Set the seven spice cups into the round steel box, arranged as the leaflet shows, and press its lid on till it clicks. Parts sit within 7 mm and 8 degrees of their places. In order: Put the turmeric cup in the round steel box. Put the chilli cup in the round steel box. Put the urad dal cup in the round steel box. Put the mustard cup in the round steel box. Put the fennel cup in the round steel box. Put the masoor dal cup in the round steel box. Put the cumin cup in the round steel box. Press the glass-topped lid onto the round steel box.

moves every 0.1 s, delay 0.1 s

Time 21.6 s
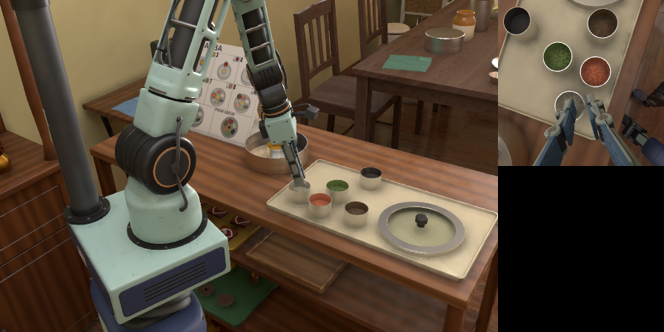C531 R518672515526597498491500400020e483532470

hold
R500506501
R500513501
R500519501
R500520500
R500516500
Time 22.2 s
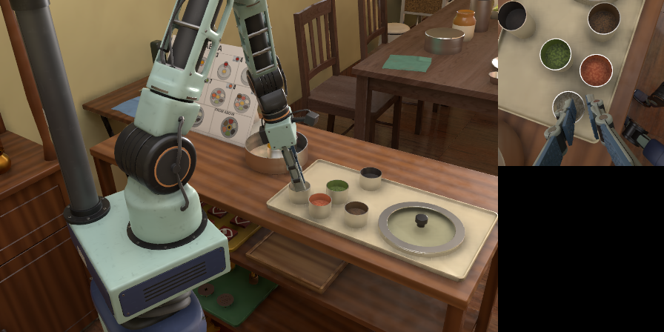C531 R518678516526597498491500400020e486536476

R499510500
R500505500
hold
hold
hold
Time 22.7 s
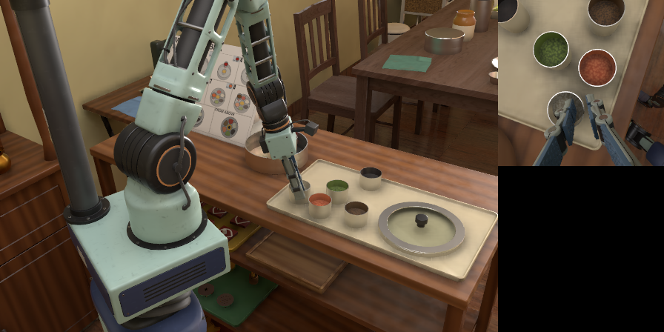C531 R518682516526597498491500400020e486537478

R500500500500500500480
hold
hold
hold
hold
hold
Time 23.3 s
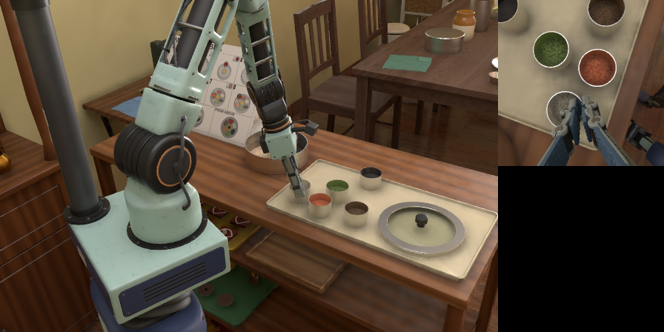C531 R518682516526597498491500400005e486537478

R500494500
R500484500
R499472503500501500500
R500462508500502500500
R500463519499504500500
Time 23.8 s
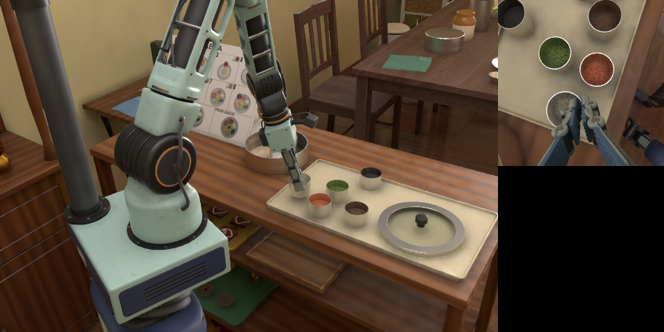C531 R518676516526596498491500400005e484534474

R499471533499506501500
R499482544499507501500
R499492548499508500500
R500498548499508500500
R500500549500508500500
